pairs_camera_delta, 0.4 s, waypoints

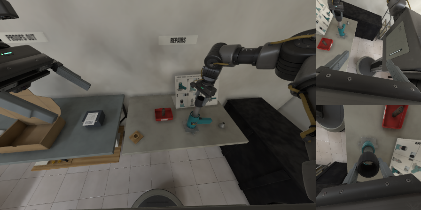R 267 -27 662, 0 70 71, -42 -64 64, 54. L -195 -17 234, 74 53 41, 1 60 -80, 110. Base. Camera 1497, 0 -71 -71

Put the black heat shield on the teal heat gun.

R: position x=+1 y=+6 z=+0 rotation rx=+5.6 ry=-0.2 rz=+0.3 grip=-10 | L: position x=+0 y=+0 z=+0 | base forward=+0 left=+0 turn_left=+0.0
